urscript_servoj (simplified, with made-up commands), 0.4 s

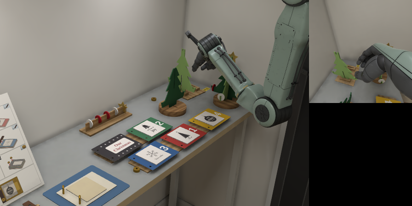R joints 77 -2 119 -37 -77 87, 84 -526 167, 14 -56 -82, -92 -37 10, 24, tips 20 34 148, 30 77 150, 8 78 150, -13 48 80. Torso joints 725. Camera 979 1017 862, -37 -82 -44, -92 39 5
servoj([1.3436, -0.0327, 2.0719, -0.6417, -1.3423, 1.5153])
rq_move(201)
set_thumb([0.020, 0.034, 0.148])
set_index([0.030, 0.077, 0.150])
set_middle([0.008, 0.078, 0.150])
set_ring([-0.013, 0.048, 0.080])
set_torso([0.725])

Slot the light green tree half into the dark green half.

servoj([1.3426, -0.0246, 2.0280, -0.6516, -1.3168, 1.5468])
set_thumb([0.019, 0.034, 0.148])
